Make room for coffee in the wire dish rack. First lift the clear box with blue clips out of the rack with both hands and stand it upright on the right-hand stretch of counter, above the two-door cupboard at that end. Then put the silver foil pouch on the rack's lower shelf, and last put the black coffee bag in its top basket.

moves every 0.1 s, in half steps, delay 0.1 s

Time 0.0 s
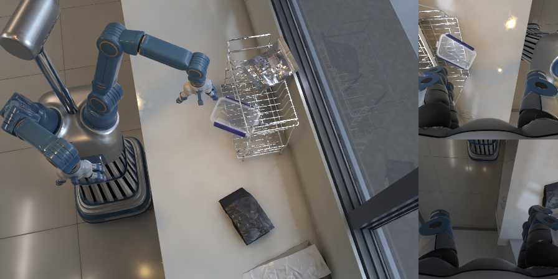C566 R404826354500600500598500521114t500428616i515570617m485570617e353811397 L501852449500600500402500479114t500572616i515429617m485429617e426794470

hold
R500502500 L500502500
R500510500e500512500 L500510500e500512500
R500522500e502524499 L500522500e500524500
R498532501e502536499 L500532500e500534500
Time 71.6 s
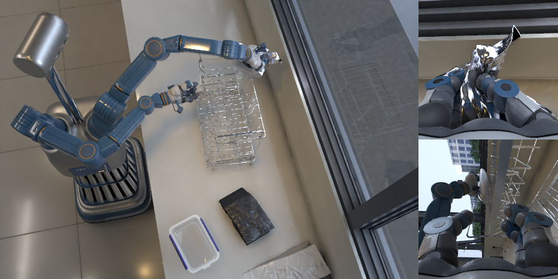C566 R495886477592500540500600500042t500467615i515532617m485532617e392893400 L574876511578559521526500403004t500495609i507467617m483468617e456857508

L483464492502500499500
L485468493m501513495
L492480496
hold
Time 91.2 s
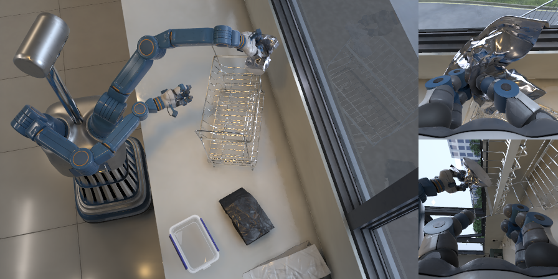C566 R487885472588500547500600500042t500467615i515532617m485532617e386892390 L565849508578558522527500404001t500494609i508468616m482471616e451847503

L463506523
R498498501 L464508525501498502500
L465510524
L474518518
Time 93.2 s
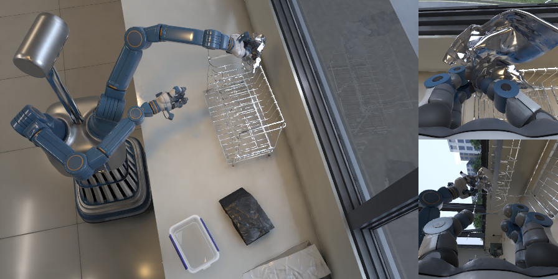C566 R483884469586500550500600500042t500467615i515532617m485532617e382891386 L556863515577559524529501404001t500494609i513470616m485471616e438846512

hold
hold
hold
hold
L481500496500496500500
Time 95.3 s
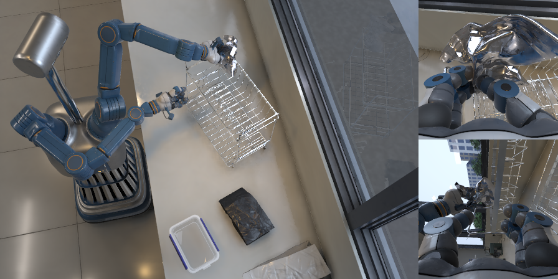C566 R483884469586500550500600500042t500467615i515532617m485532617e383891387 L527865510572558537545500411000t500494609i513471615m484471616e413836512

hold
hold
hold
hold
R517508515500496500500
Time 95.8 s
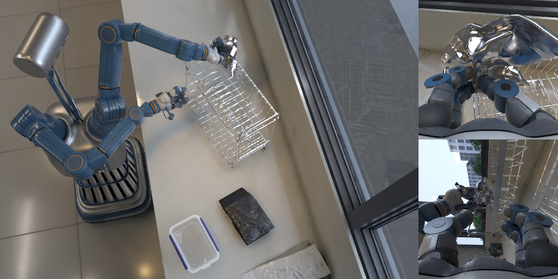C566 R483884469586500550500600500042t500467615i515532617m485532617e383891387 L527865510572559537545500411000t500494609i513471615m484471616e414836511

R538516530500494500500
R549522544500494500500
R553522546500494500500 L500500500
R552514540
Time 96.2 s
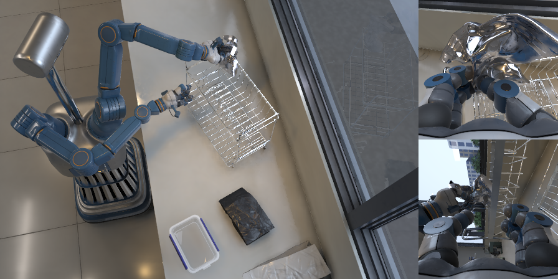C566 R490887475585500553500600500042t500467615i515532617m485532617e388893393 L527865510572559537545501411000t500494609i513471615m484471616e414836511

R546506532
R541500528
R535500522
R519500514
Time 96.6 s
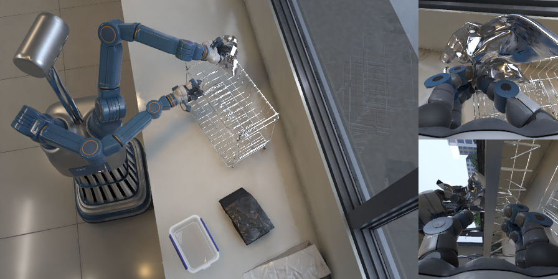C566 R501889483584500555500600500042t500467615i515532617m485532617e395893405 L527865510572559537545501411000t500494609i513471615m484471616e414836511

hold
hold
hold
hold
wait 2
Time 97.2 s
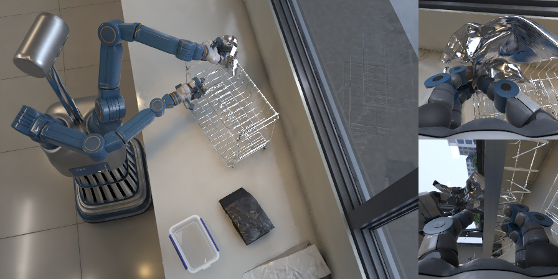C566 R503889485584500554500600500042t500467615i516532617m485532617e396893408 L527865510572559537545501411000t500494609i513472615m484471616e414836511

R498498501 Li502508498
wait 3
Rt500503500i499496500m500496500
Rt500504500i499495500m500495500
Rm500495500
Rt500504501i499494500m500495500
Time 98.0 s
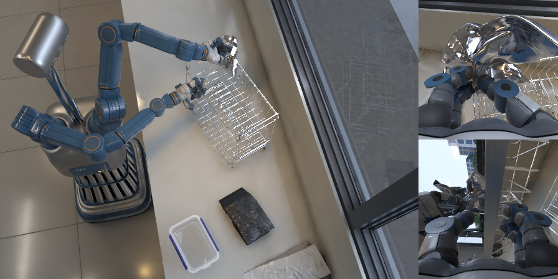C566 R503889485584500554500600500037t500469615i516530618m485529617e396893408 L527865510572559537545501411000t500494609i514472615m484471616e414836511

Rt500504501i499494500m500495500
Rt500504500i499494500m500495500
Rt500505500i499494500m500495500
Rt500506500i499493500m500495500
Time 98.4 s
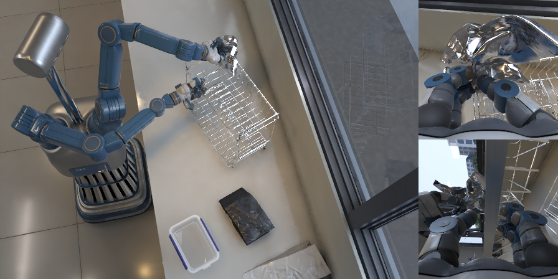C566 R503889485584500554500600500029t500473616i516525618m485525618e396893408 L527865510572559537545501411000t500494609i514472615m484471616e414836511

Ri499493499m500495500
Rt500505500i499493499m500494500
Rt500506500i499493499m500494500
Rt500506500i499494500m500494500
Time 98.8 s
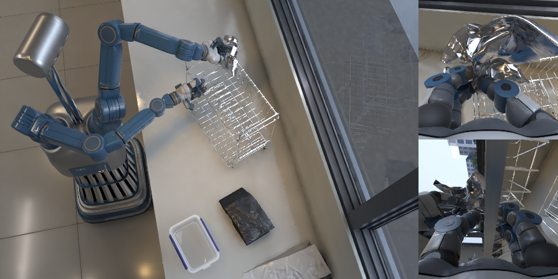C566 R503889485584500554500600500017t500479616i516519618m485519618e396893408 L527865510572559537545501411000t500494609i514472615m484471616e414836511

Rt500506500i499493502m500494500
Rt500506499i499493502m500492502
Rt500506499i499491500m500492501
Rt500506499m500492500
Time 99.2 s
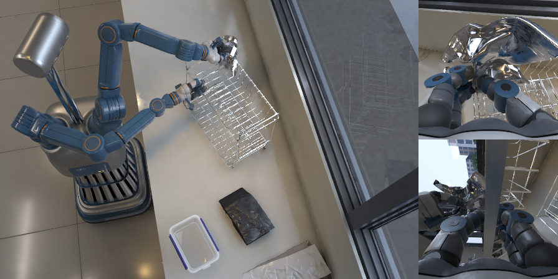C566 R503889485584500554500600500006t500485616i516514621m485514620e396893408 L527865510572559537545501411000t500494609i514472615m484471616e414836511

Rt500505500i499493498m500493498
hold
Rt500505497i499495498m500495498
Rt500510492i499488494m500489495
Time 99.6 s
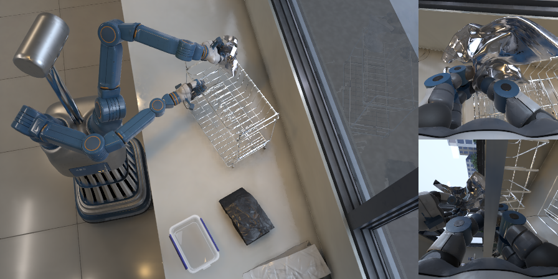C566 R503889485584500555500600500000t500490616i516509620m485507619e396893408 L527865510572559537545501411000t500494609i514471615m485471616e414836511

Rt500515486i499482489m500484490
Rt500513488i499483489m500484490
Rt500512491i499484490m501485490 L504496502500498500500
Rt500512492i499485490m501486490 L521490510501496497500
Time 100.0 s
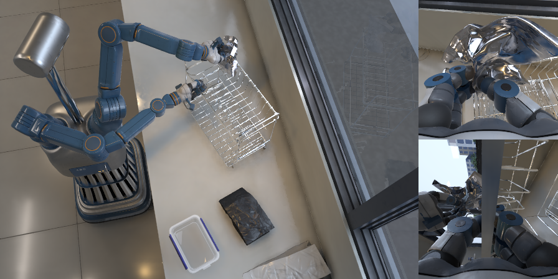C566 R503890485584500555500600500000t500497610i516502617m484502617e396894408 L527865510572559537545501411000t500494609i514471615m485471616e414836511

L537486516502494496500
Rt500512492i497487491m502486490 L547486519502492496500
Rt500512491 L548486520502492496500
Rt500512491m503486490 L546490522502492496500
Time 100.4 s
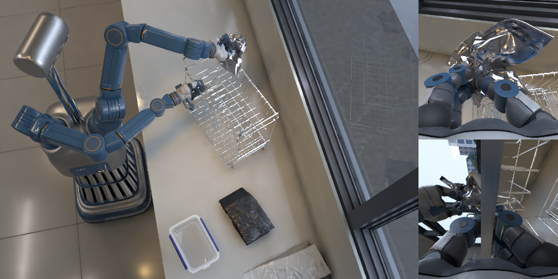C566 R503890485584500555500600500000t500499611i518501616m483502616e396894408 L536862513571557541550501413000t500494609i514471615m485472615e420834508

Ri496487490 L546496522501494497500
R497498499t500512490 L547504523501496497500i501509497
R497500499m504485489 L546510524
R497502499t500511491i495489492m504486490 L543514524
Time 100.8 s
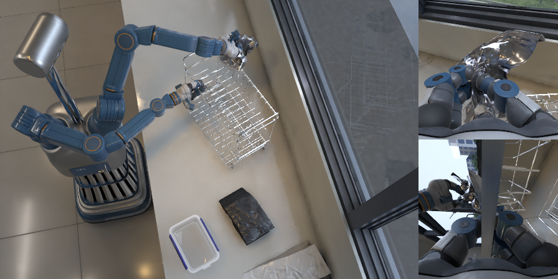C566 R503890485584500555500600500000t500500611i518500616m483502617e396894408 L546862519570555545553501416000t500494609i514471616m484472615e430835504

R500504500t500512490i495488491m504485488 L543518524500500500500
Ri495489492 L544522526
Ri498486490m505485489 L541524525
Rm502486490 L537526523500500500500
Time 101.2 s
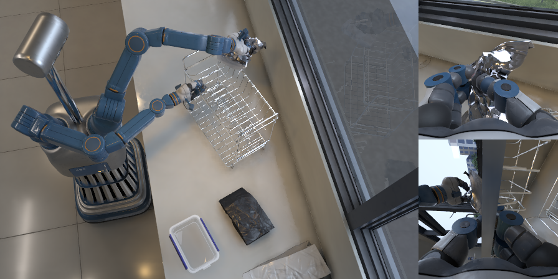C566 R503890485584500555500600500000t500500611i518501616m483501616e396894408 L556866524570556545554501416000t500494609i514470616m485471615e440840504

Rt500508494i498489493m502490493 L534528521498500501500
Rt500508495i497491494 L532532519498500501500
R500500500m503490493 L530532518
Rt500508494 L529532517500500500500
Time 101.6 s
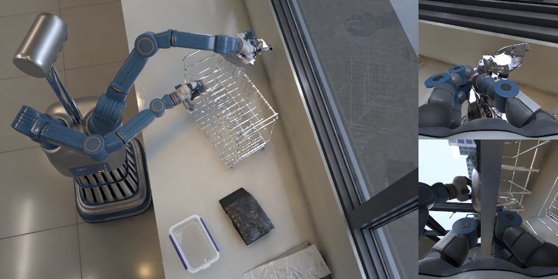C566 R503890485584500555500600500000t500500612i518501616m482502616e396894408 L564874529569558544554501416001t500494609i513470617m485472615e450849507

Rt500510492i496490493m503488492 L528528520
Rt500511490i496488491m503487490 L527522518500500500500i502511495
Rt500513489i496486490m503485489 L526516516
L525510515501500497500
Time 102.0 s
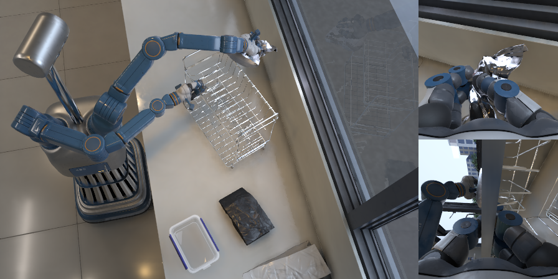C566 R503890485584500555500600500000t500500612i518500615m482501616e396894408 L569878532568559544554501416001t500495609i513470617m485472614e454854507

L523506516
Rt500513489 L523506516502500496500
L521504512t500491491
L513502508
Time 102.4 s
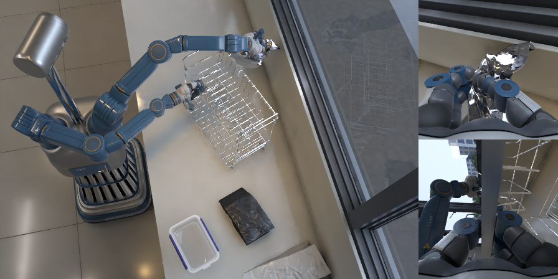C566 R503890485584500555500600500000t500500612i518500616m482501616e396894408 L574880536569558544554500416001t500495610i514471616m485471615e460860506

Li502508497
hold
hold
hold
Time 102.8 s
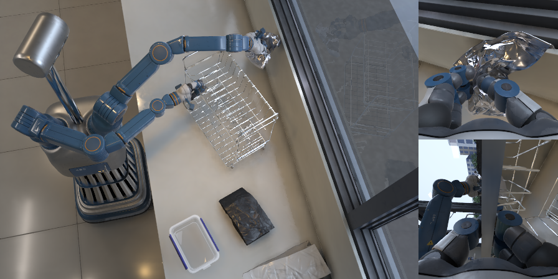C566 R503890485584500555500600500000t500501612i518500616m482501616e396894408 L575880536569557544554500416000t500495609i514472615m484471615e461861506

Lt500492492
hold
hold
Ri495486489m504486489
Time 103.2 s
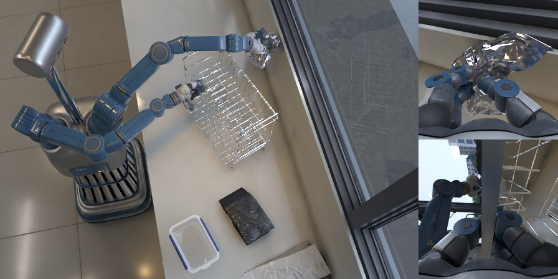C566 R503890485584500555500600500000t500501612i518500616m482501616e396894408 L575880536569557544554500416000t500494609i514472615m484472615e461861506

hold
hold
hold
hold
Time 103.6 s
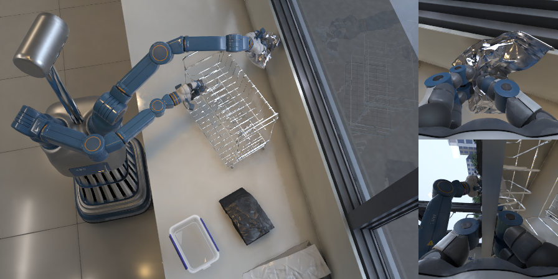C566 R503890485584500555500600500000t500501612i518499615m482500615e396894408 L575880536569557544554500416000t500494609i515472615m484472615e461861506

hold
hold
hold
Ri495488491m505488491 Lt500492493
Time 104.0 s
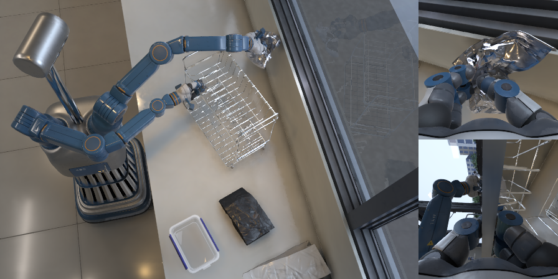C566 R503890485584500555500600500000t500501612i518499615m482500615e396894408 L575880536569557544554500416000t500494609i515472615m484472615e461861506

hold
hold
Ri494486490m505487490
Lt500492492
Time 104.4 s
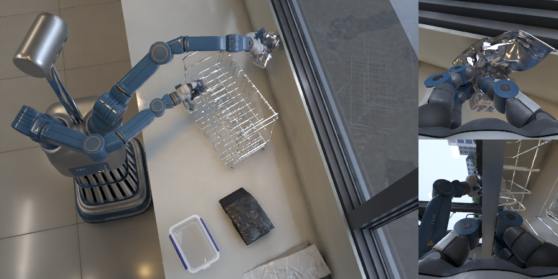C566 R503890485584500555500600500000t500501612i518500616m482500616e396894408 L575880536569557544554500416000t500494609i515472615m484472615e461861506

hold
hold
hold
hold
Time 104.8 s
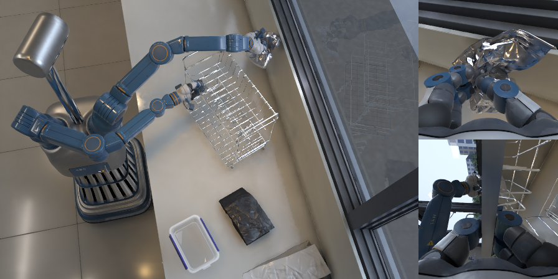C566 R503890485584500555500600500000t500501612i518501616m483500615e396894408 L575880536569557544554500416000t500493609i515472615m484471615e461861506

hold
Lt500493493
hold
hold
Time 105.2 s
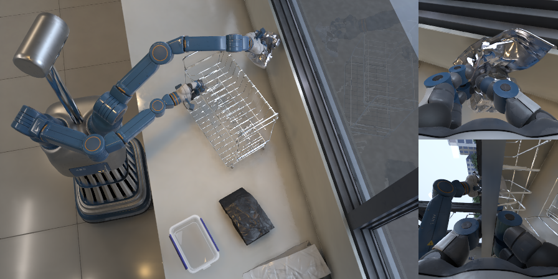C566 R503890485584500555500600500000t500501612i518501616m483500615e396894408 L575880536569557544554500416000t500493608i515472615m484471615e461861506

Rt500513488i494485488m505488491
hold
hold
Rm502486490
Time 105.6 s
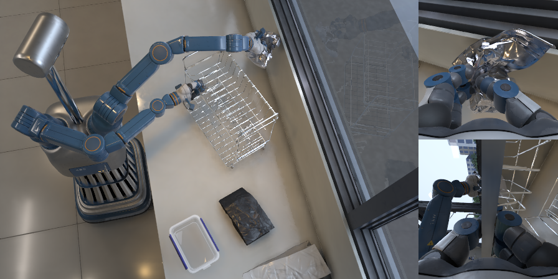C566 R503890485584500555500600501000t500501612i518501616m483500616e396894408 L575880536569557544554500416000t500493609i515472615m484471615e461861506

hold
hold
hold
hold
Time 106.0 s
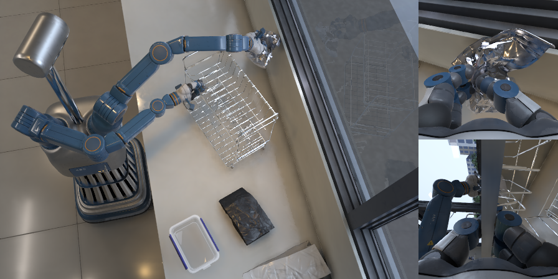C566 R503890485584499555500600501000t500501612i518501616m482500616e396894408 L575880536569557544554500416000t500493609i515471615m484471615e461861506

hold
hold
hold
hold
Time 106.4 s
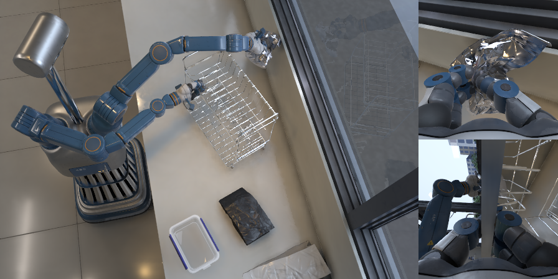C566 R503890485584499555500600501000t500501612i518501616m482500616e396894408 L575880536569557544554500416000t500494609i515471615m484471615e461861506

hold
hold
hold
hold
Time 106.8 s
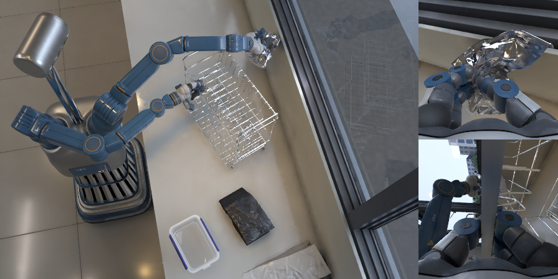C566 R503890485584499555500600501000t500501612i518501616m482500616e396894408 L575880536569557544554500416000t500494609i515472615m484471615e461861506

hold
hold
Rt500513489m503486489
hold
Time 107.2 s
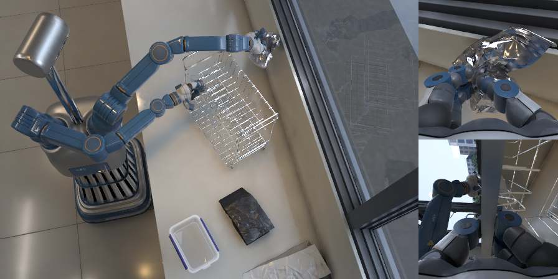C566 R503890485584499555500600501000t500501612i518501616m482500616e396894408 L575880536569557544554500416000t500494609i515472615m484471615e461861506

hold
hold
hold
hold
